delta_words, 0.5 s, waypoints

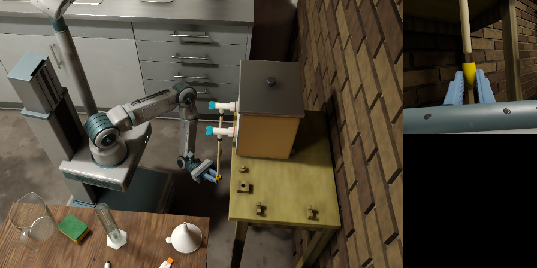R 49 1438 845, 66 -37 -66, -71 1 -71, 18. Base. Camera 2021, -1 80 61, 100 2 0

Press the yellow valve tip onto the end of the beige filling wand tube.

R left 1 up 13 away 2 close 17 B500500500
